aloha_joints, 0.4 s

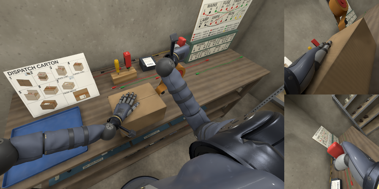R joints 14 25 0 120 -43 -84 138, 537 -480 399, 92 -39 -8, -39 -92 -8, 0, tips 10 57 102, 19 35 74, 4 35 73, -9 29 72, -15 23 78. L joints 67 6 -118 87 159 39 -72, 482 -174 86, 31 -37 -88, -57 66 -48, 29, tips 56 -104 74, 27 -143 97, 4 -153 103, -18 -145 97, -40 -123 85. Torso joints 803. Base. Head -31 50. Camera 114 -39 709, 55 -32 -77, -51 -86 0
[1.177, 0.105, -2.068, 1.515, 2.773, 0.680, -1.255, 0.30, 0.056, -0.104, 0.074, 0.027, -0.143, 0.097, 0.004, -0.153, 0.103, -0.018, -0.145, 0.097, -0.040, -0.123, 0.085, 0.243, 0.443, 0.004, 2.101, -0.748, -1.467, 2.416, 0.00, 0.010, 0.057, 0.102, 0.019, 0.035, 0.074, 0.004, 0.035, 0.073, -0.009, 0.029, 0.072, -0.015, 0.023, 0.078, 0.803, 0.000, 0.000, 0.000, -0.534, 0.881]

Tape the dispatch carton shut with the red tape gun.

[1.157, 0.102, -2.074, 1.490, 2.754, 0.673, -1.250, 0.30, 0.056, -0.104, 0.075, 0.027, -0.141, 0.099, 0.004, -0.152, 0.101, -0.018, -0.145, 0.098, -0.040, -0.123, 0.085, 0.289, 0.438, -0.137, 2.108, -0.915, -1.498, 2.366, 0.00, 0.017, 0.080, 0.078, 0.020, 0.037, 0.070, 0.005, 0.034, 0.070, -0.010, 0.028, 0.066, -0.008, 0.022, 0.072, 0.802, 0.000, 0.000, 0.000, -0.532, 0.880]
